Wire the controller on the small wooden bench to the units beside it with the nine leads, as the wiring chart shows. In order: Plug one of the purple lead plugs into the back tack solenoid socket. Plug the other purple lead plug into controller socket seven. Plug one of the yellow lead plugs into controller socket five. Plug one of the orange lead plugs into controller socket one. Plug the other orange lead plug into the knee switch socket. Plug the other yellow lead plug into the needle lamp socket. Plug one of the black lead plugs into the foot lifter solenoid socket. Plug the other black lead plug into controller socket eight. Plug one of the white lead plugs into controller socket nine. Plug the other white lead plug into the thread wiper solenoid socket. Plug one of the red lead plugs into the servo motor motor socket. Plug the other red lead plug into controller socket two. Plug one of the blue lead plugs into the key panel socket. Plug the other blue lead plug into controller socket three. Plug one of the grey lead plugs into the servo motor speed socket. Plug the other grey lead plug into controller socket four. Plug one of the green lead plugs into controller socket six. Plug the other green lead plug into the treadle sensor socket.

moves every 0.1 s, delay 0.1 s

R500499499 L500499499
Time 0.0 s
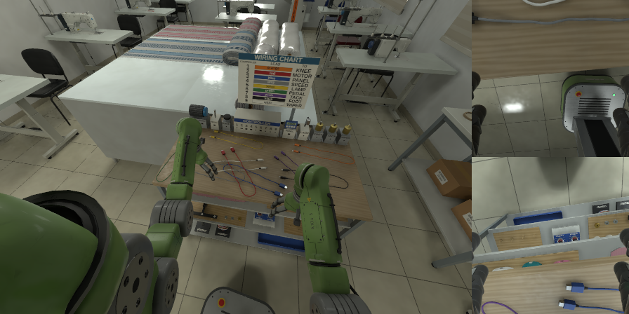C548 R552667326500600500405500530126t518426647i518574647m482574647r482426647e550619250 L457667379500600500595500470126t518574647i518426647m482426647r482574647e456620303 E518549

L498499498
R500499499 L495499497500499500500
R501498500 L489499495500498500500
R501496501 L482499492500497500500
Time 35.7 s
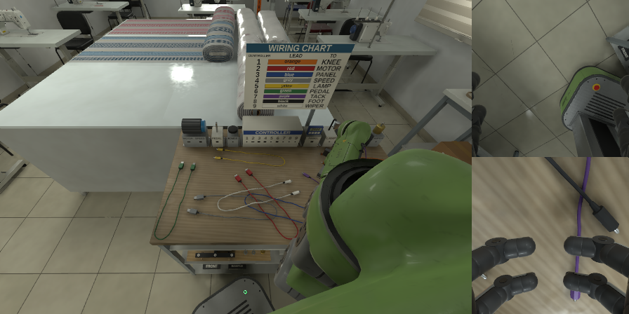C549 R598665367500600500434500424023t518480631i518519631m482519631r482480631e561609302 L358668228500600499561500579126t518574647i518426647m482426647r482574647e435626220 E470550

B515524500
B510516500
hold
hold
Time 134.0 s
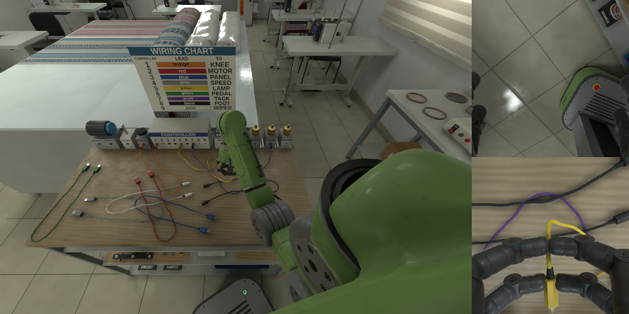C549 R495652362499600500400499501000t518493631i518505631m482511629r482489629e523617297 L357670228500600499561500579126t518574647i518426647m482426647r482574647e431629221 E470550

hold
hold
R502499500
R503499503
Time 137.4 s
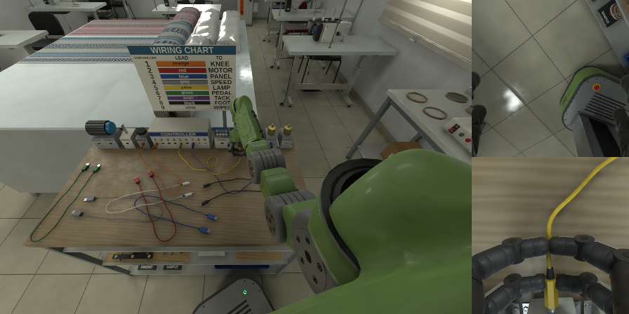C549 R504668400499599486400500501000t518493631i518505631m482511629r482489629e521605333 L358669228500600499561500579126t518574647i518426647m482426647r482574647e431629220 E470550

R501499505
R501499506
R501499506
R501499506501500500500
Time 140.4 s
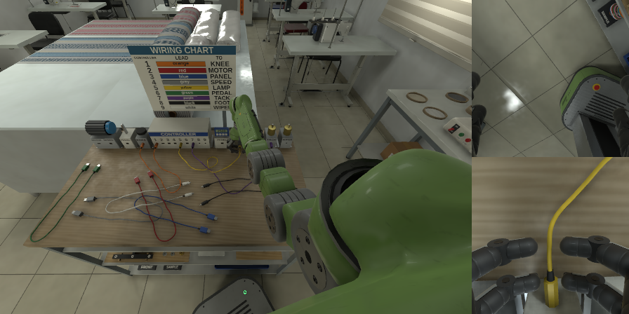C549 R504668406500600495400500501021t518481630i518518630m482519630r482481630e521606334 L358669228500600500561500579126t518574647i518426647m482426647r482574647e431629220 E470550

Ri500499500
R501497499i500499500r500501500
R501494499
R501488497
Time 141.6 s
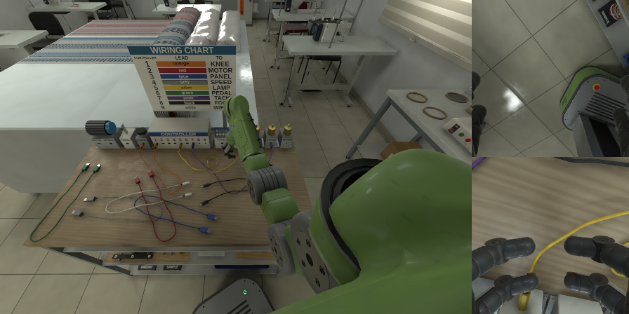C549 R500659390502600498406501467023t518480631i518520630m482520630r482481630e521610319 L358669228500600499561500579126t518574647i518426647m482426647r482574647e431629220 E470550

R487503468499467500500
R486503468499467500500
R486502469499468501500
R485503470499468501500
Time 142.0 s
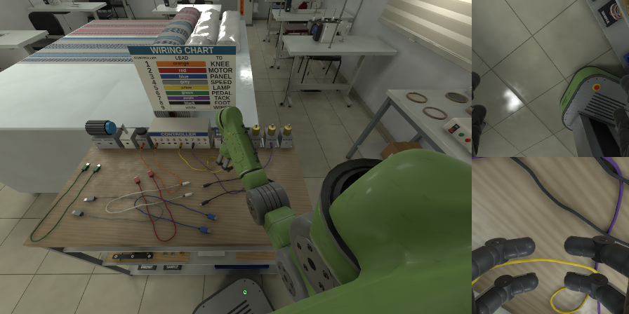C549 R494660376503600499433501426023t518480631i518520630m482520630r482481630e520613307 L358669228500600499561500579126t518574647i518426647m482426647r482574647e431629221 E470550

R485503470500468500500
R485503470500468500500
R484502470499469501500
R483502470499469501500
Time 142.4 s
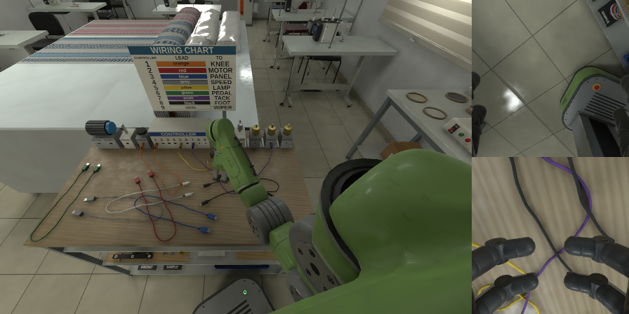C549 R487662363502600501476501403023t518480631i518520630m482520630r482481630e521615296 L358669228500600499561500579126t518574647i518426647m482426647r482574647e431629221 E470550

R483503471499469501500
R483503472499469501500
R484504472499470500500
R486506476499475500500
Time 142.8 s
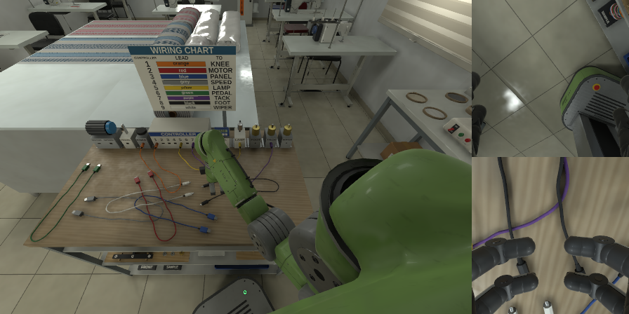C549 R479663351501600501524500403023t518480631i518520630m482520630r482481630e522615288 L358669228500600499561500579126t518574647i518426647m482426647r482574647e431629221 E470550

R489507482499481501500
R494507489499488501500
R498505495500495501500
R500503498500498500500
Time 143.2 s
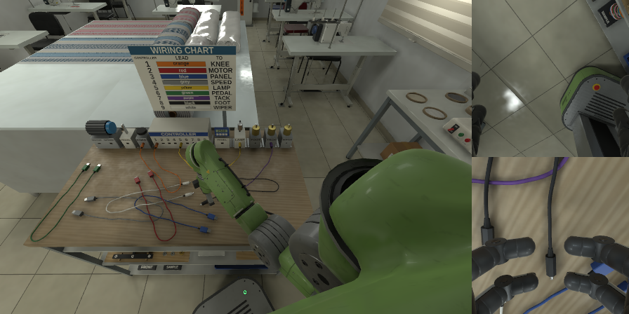C549 R473666343501600500552500414023t518480631i518520630m482520630r482481630e522615285 L358669228500600499561500579126t518574647i518426647m482426647r482574647e431629221 E470550

hold
hold
hold
R501503500500501501500
R501508500
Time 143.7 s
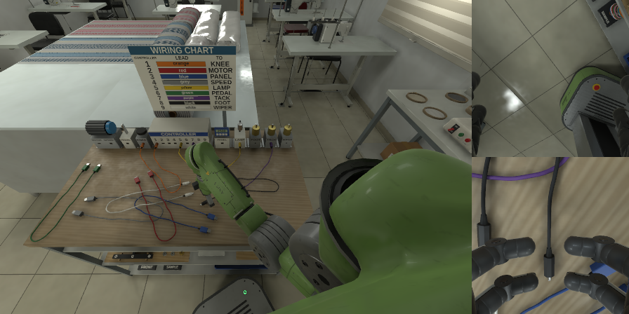C549 R473666342501600500553499415023t518480631i518520630m482520630r482481630e522616284 L358669228500600499561500579126t518574647i518426647m482426647r482574647e431629221 E470550

R501514500500501501500
R500517500500502501500
R500516500
R501513499
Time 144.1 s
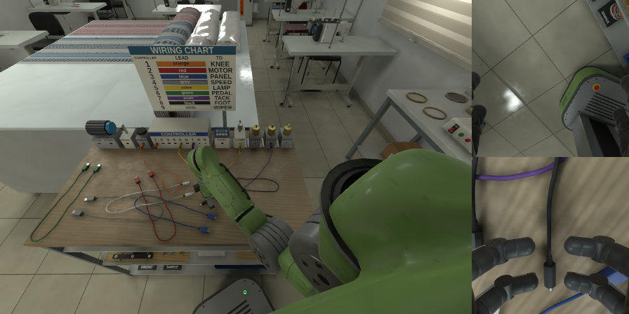C549 R473672342500600500551500414023t518480631i518520630m482520630r482481630e523619284 L358669228500600500561500579126t518574647i518426647m482426647r482574647e431629221 E470550

R501509499
R501504500
R501501500
hold
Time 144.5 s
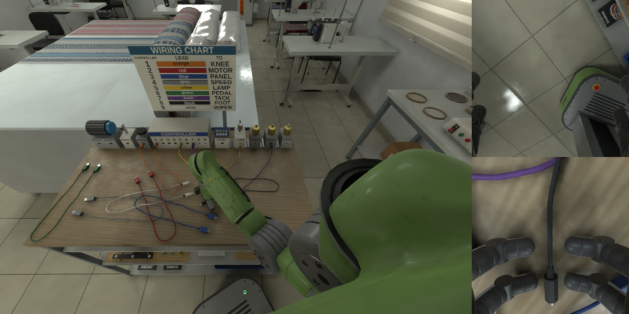C549 R473676342500600500551500414023t518480631i518520630m482520630r482481630e523621284 L358669228500600499561500579126t518574647i518426647m482426647r482574647e431629221 E470550

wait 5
Rt500505500i500495500m500495500r500505500
hold
Ri500495500m500495500r500505500
R502500500t500503500i500495500m500495500r500505500
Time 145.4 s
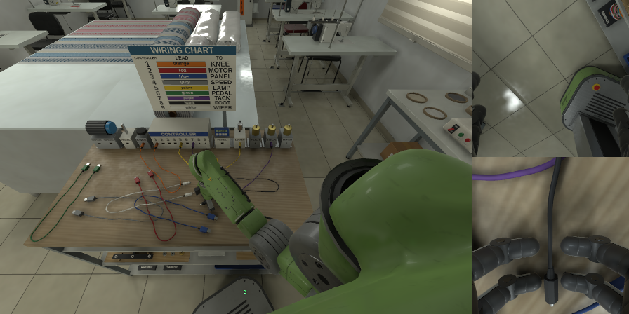C549 R473676342499600500551500414015t518485631i518516630m482516630r482484630e523621284 L358669228500600499561500579126t518574647i518426647m482426647r482574647e431629221 E470550

Rt500503500i500495500m500495500r500505500
Ri500495500m500495500r500505500
Rt500503500i500495500m500501500r500499500
Rt500504500i500495500r500499499
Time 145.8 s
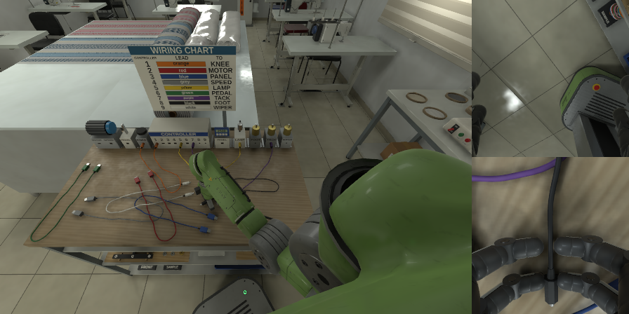C549 R473676343499600500551500414007t518488631i518510630m482513631r482487631e523621284 L358669228500600500561500579126t518574647i518426647m482426647r482574647e431629221 E470550

Rt500504500i500495500m500501499r500499499
Rt500504500i500495500
Rt500504500i500495500
Rt500505500i500494500
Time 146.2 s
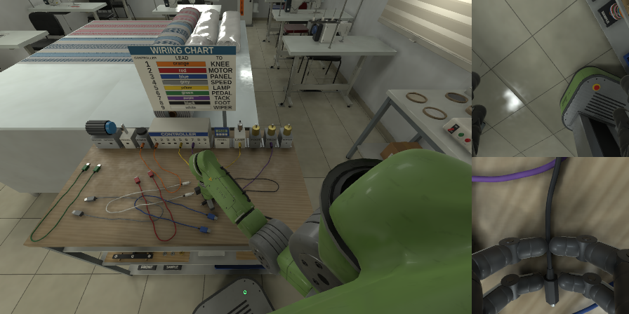C549 R473676343499600500551500414000t518491631i518507631m482514630r482486631e523621284 L358669228500600500561500579126t518574647i518426647m482426647r482574647e431629221 E470550

R501501499t500500499i500498499m500499500r500501500
Rt500507494i500488492m500489494r500511494
Rt500513490i500479484m500480488r500520488
Rt500518487i500475479m500475483r500525483
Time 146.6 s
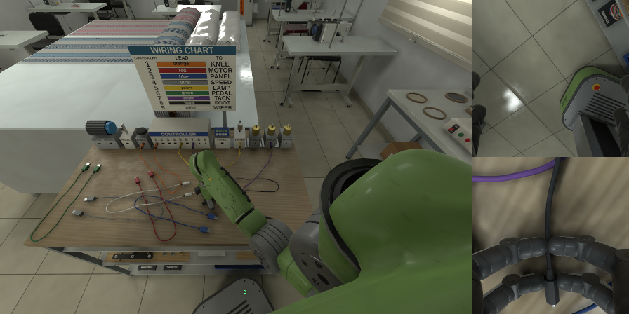C549 R473676342500600500551500414000t518491631i518505631m482512629r482488630e523621284 L358669228500600500561500579126t518574647i518426647m482426647r482574647e431629221 E470550

R501499500
R501496500i500478482
R502492500500501500500
R503488501500503500500m500478485
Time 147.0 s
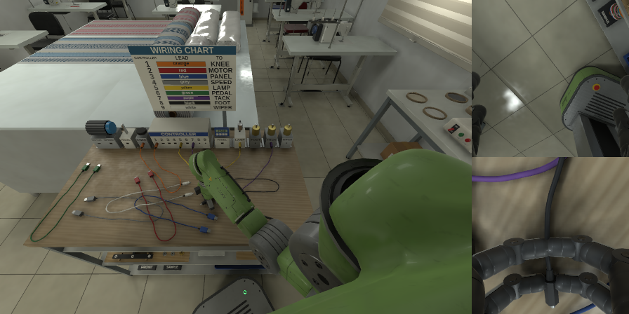C549 R473676342500600500551500414000t518494629i518503629m482511629r482489629e523621284 L358669228500600499561500579126t518574647i518426647m482426647r482574647e431629221 E470550

R507482505500507500500
R512478509500511500500i500477482
R518478513500517500500
R523481518500523500500
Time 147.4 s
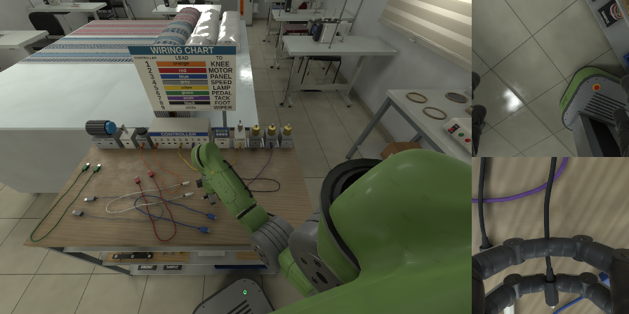C549 R477668345499600500539500408000t518494629i518504629m482511629r482489629e523618285 L358669228500600500561500579126t518574647i518426647m482426647r482574647e431629221 E470550

R527487522500528500500m500477485
R530492524500531500500
R531496524500532500500
R531498525500533499500
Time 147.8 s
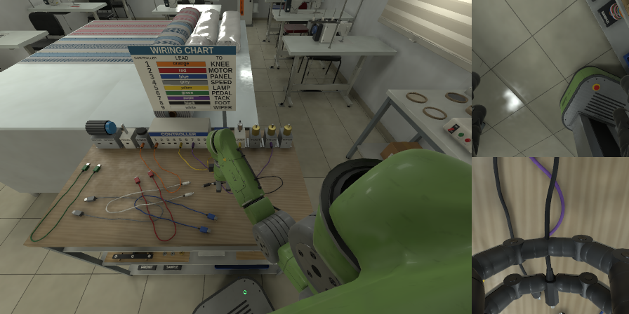C549 R488663355499600500496500400000t518494629i518504629m482511629r482489629e525617288 L358669228500600500561500579126t518574647i518426647m482426647r482574647e431629221 E470550

R530499525500533499500
R529499525500533500500e503497516
R529498525500533500500e504496517
R528498526500533499500e504500520 Le500499500
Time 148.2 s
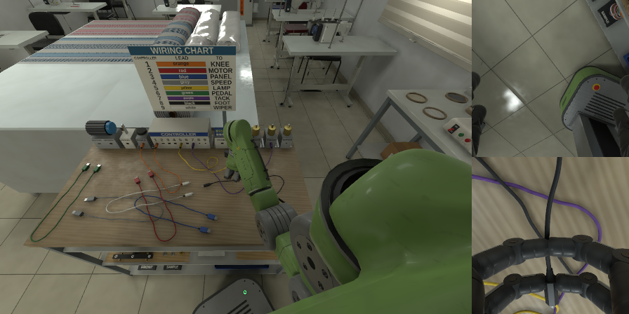C549 R501663366499600500448499415000t518494629i518504629m482511629r482489629e526617295 L358670228500600500561500579126t518574647i518426647m482426647r482574647e431629221 E470550

R527499526500533499500e504502521 Le500498500
R527498527501533500500
R527498527501533500500
R527498528500533499500
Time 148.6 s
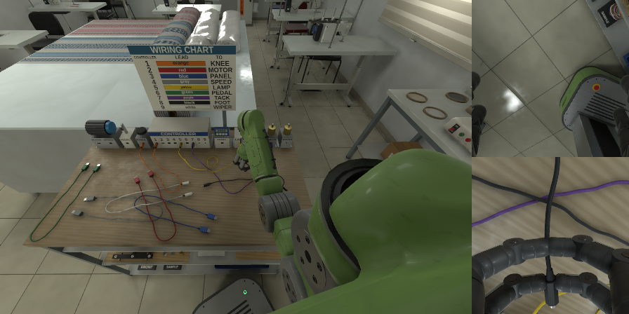C549 R513662379499600500413499451000t518494629i518504629m482511629r482489629e528616304 L358669228500600500561500579126t518574647i518426647m482426647r482574647e431627221 E470550

R524500528500530499500
R520503527501525500500
R515507525501519500500
R509511524501511500500
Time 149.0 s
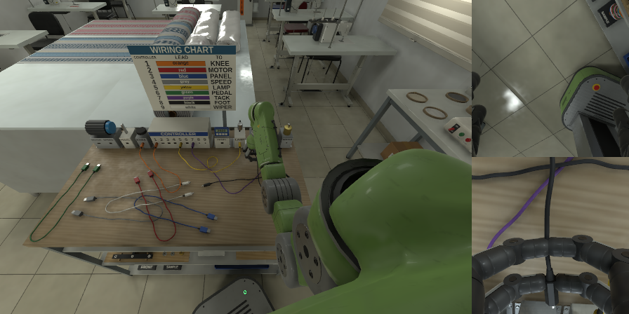C549 R523663391500600499400500492000t518494629i518504629m482511629r482489629e531615315 L358669228500600500561500579126t518574647i518426647m482426647r482574647e431628220 E470550

R505512521502505500500
R502510515502502500500
R500506510
R499502506
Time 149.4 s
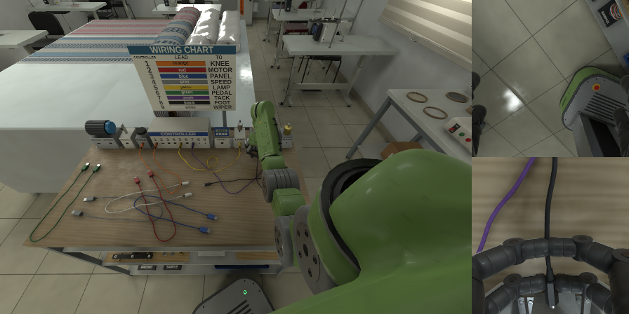C549 R524668399500600499400500500000t518494629i518504629m482511629r482489629e531614323 L358669228500600499561500579126t518574647i518426647m482426647r482574647e431628220 E470550

hold
R500500500
R500500499
hold
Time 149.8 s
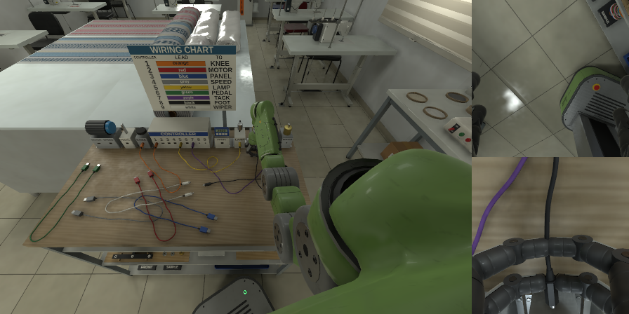C549 R524668401500600500400500500000t518494629i518504629m482511629r482489629e531614324 L358669228500600499561500579126t518574647i518426647m482426647r482574647e431628220 E470550

hold
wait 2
R500498499
hold
R500499499
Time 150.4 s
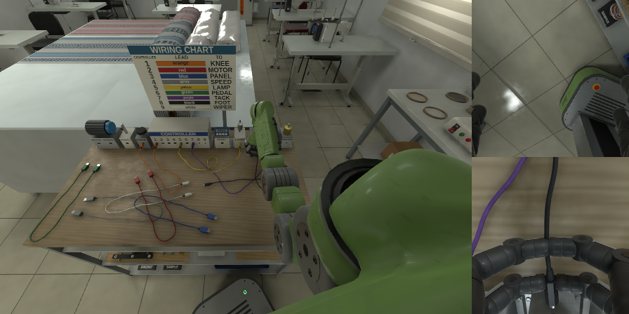C549 R524668401500600500400500500000t518494629i518504629m482511629r482489629e531614324 L358669228500600499561500579126t518574647i518426647m482426647r482574647e431628220 E470550

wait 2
R500500500500501500500
R500500502500502500500
R499500504500502500500
R499500505500502500500
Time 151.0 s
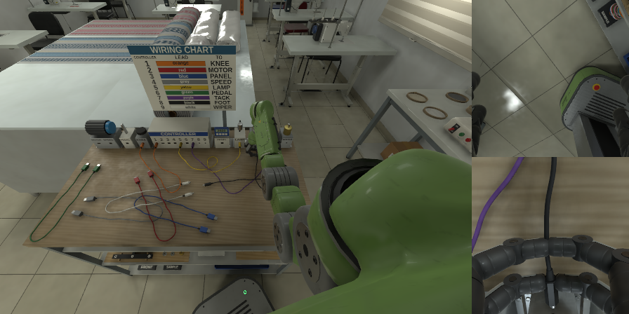C549 R524668401500600500400500501000t518494629i518504629m482511629r482489629e531614325 L358669228500600499561500579126t518574647i518426647m482426647r482574647e431628220 E470550

R500499506
R501499506
R501499506
R501499505500500500500
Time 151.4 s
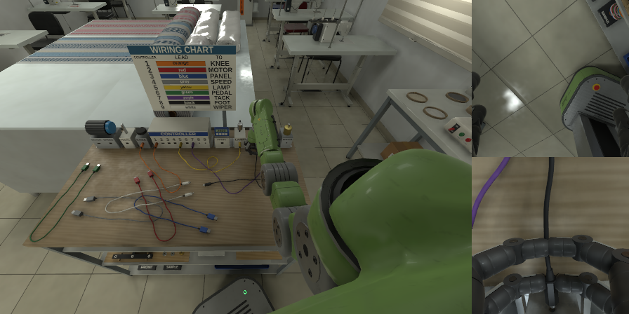C549 R524668404500600500400500503000t518494629i518504629m482511629r482489629e531612327 L358669228500600499561500579126t518574647i518426647m482426647r482574647e431628220 E470550

R500499505
R500499506
R501499508
R501499509
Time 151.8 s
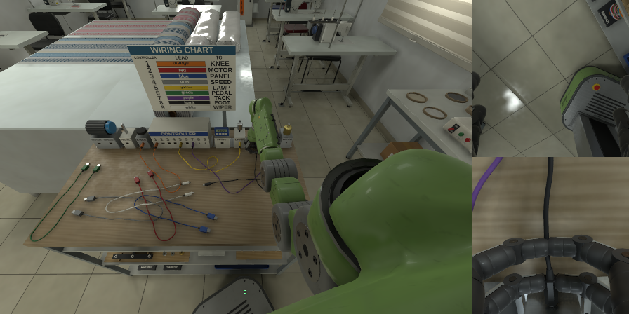C549 R523668406500600500400500503000t518494629i518504629m482511629r482488629e530611330 L358669228500600500561500579126t518574647i518426647m482426647r482574647e431628221 E470550

R501498509
R501499507
R501499506
hold
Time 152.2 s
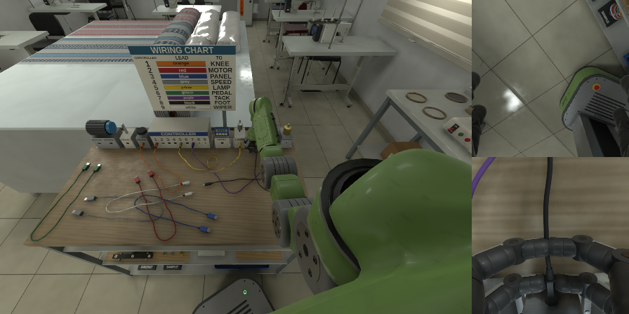C549 R523668408500600500400500503000t518494629i518504629m482511628r482488629e530610332 L358669229500600500561500579126t518574647i518426647m482426647r482574647e431628222 E470550

R501499504
R501499501
R501499498
R501500497
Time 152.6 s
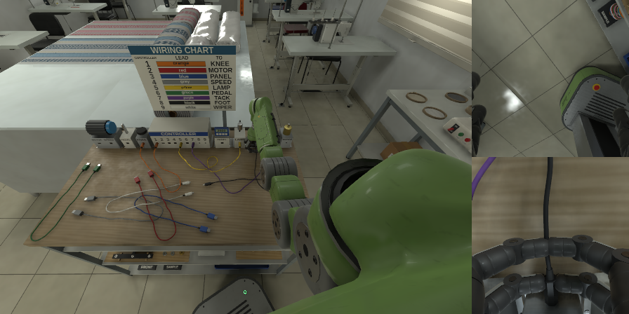C549 R523668408500600500400500503000t518494629i518504629m482511628r482488629e530610331 L358669228500600500561500579126t518574647i518426647m482426647r482574647e431628221 E470550

R501500497
R500499497
hold
hold
Rt500513490i500480484m500480487r500522486
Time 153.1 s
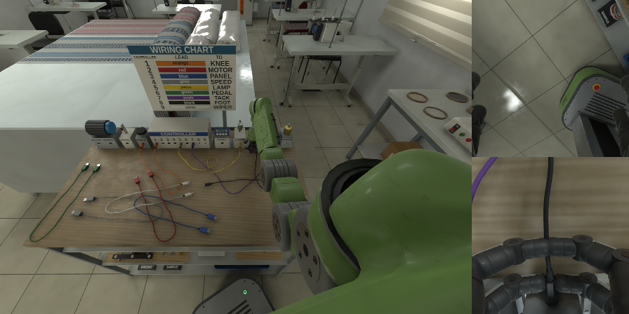C549 R524668406500600500400500503000t518494629i518504629m482511629r482488629e530611329 L358669228500600499561501579126t518574647i518426647m482426647r482574647e431627220 E470550

Rt500503496i500493493m500490495r500511494
Rt500491501i500510500m500504501r500497500
Rt500487502i500516501m500509502r500492501
Rt500486503i500517502m500509502r500492501
Rt500491501m500508501r500493501
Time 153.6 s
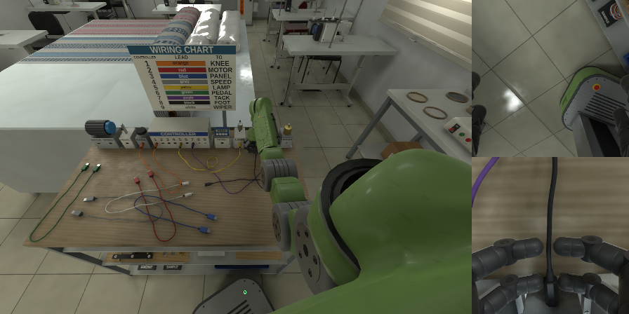C549 R524668406500600500400500503013t518484631i518514630m482516630r482484630e530611330 L358669228500600499561500579126t518574647i518426647m482426647r482574647e431628220 E470550

Rt500498500i500504501m500503501r500497501
Rr500499500
R501498499i500499500m500499500r500501500
R501496499
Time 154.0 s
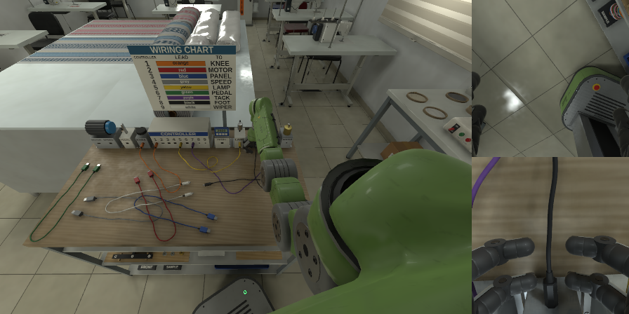C549 R523668406500600500400500503025t518480631i518521631m482521631r482480631e530611329 L358669228500600499561500579126t518574647i518426647m482426647r482574647e431628220 E470550

R501491498
R500486495
R499483490500498500500
R499483485500494500500
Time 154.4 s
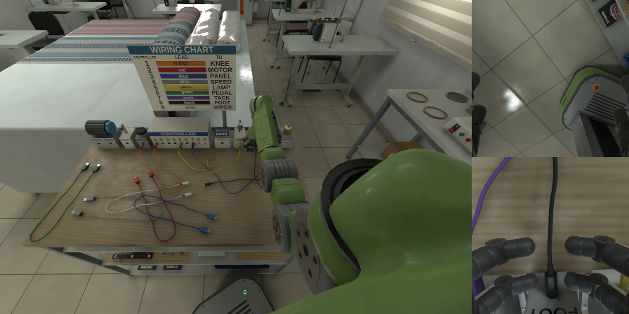C549 R524664405500600500400500502024t518480631i518520631m482520631r482480631e531610329 L358669228500600499561501579126t518574647i518426647m482426647r482574647e431628220 E470550

R498486479500488500500
R496492475499482500500
R495498474499476500500
R494502475499471500500
